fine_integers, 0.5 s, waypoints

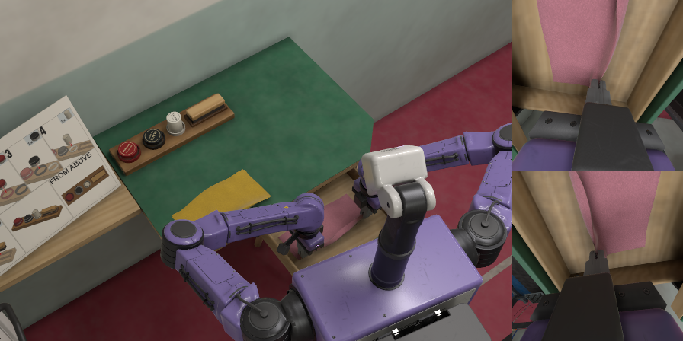R 396 -194 759, -1 0 -100, 98 20 -1, 2. L 356 19 759, 0 0 -100, -98 -20 0, 2. Base. Camera -371 440 2368, 53 -21 -82, -40 -92 -2
39599,-19431,75949,-19876,-24271,51,232,35591,1872,75874,-24276,19893,-28,249,0,0,0

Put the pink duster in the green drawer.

37871,-19776,74644,-19872,-24256,74,139,33819,1495,74567,-24284,19923,-25,248,-1,0,0
